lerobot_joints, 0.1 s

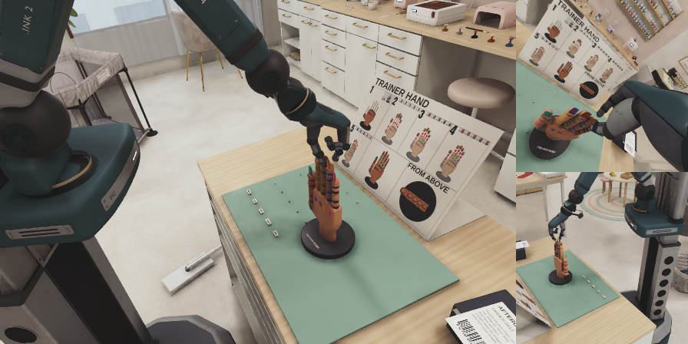R joints -9 25 122 -4 -3, 565 95 269, 1 -3 -100, 98 21 0, 5, tips 15 32 124, 16 61 125, 7 44 71. Torso joints 718. Base. Camera 465 -512 685, -7 81 -58, 99 0 -12
{"j1.pos": -9.2, "j2.pos": 24.7, "j3.pos": 122.2, "j4.pos": -3.9, "j5.pos": -3.4, "grip.pos": 5, "thumb_x.pos": 14.9, "thumb_y.pos": 32.2, "thumb_z.pos": 124.2, "index_x.pos": 15.6, "index_y.pos": 61.2, "index_z.pos": 125.1, "middle_x.pos": 6.7, "middle_y.pos": 43.7, "middle_z.pos": 71.1, "t1.pos": 718.2, "forward.pos": 0.0, "left.pos": 0.0, "turn_left.pos": 0.0}

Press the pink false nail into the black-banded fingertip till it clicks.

{"j1.pos": -8.5, "j2.pos": 24.6, "j3.pos": 121.3, "j4.pos": -2.8, "j5.pos": -4.2, "grip.pos": 5, "thumb_x.pos": 14.8, "thumb_y.pos": 32.4, "thumb_z.pos": 124.2, "index_x.pos": 15.7, "index_y.pos": 60.4, "index_z.pos": 124.9, "middle_x.pos": 6.7, "middle_y.pos": 43.7, "middle_z.pos": 73.1, "t1.pos": 718.2, "forward.pos": 0.2, "left.pos": 0.0, "turn_left.pos": 0.0}
